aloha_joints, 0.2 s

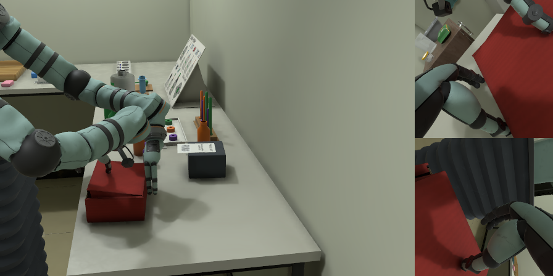R joints 48 24 -57 82 136 -107 -95, 331 9 875, -8 50 -86, -99 5 12, 61, tips 11 1 104, 18 75 105, 3 76 105. L joints 47 17 -44 66 94 -76 -33, 480 -1 832, -1 0 -100, 0 100 0, 77, tips 15 4 104, 17 -86 105, 3 -85 105. Torso joints 315. Base. Camera 495 -1180 1383, 11 93 -34, 99 -11 0
[0.829, 0.298, -0.774, 1.154, 1.633, -1.327, -0.582, 0.96, 0.015, 0.004, 0.104, 0.017, -0.086, 0.105, 0.003, -0.085, 0.105, 0.844, 0.412, -0.987, 1.436, 2.373, -1.868, -1.663, 0.76, 0.011, 0.001, 0.104, 0.018, 0.075, 0.105, 0.003, 0.076, 0.105, 0.315, 0.000, 0.000, 0.000]

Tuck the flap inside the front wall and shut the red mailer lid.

[0.829, 0.298, -0.774, 1.154, 1.632, -1.326, -0.582, 0.98, 0.013, 0.006, 0.104, 0.017, -0.086, 0.105, 0.003, -0.086, 0.105, 0.833, 0.401, -0.991, 1.418, 2.367, -1.867, -1.675, 0.74, 0.012, 0.003, 0.105, 0.018, 0.076, 0.105, 0.003, 0.076, 0.105, 0.315, 0.000, 0.000, 0.000]
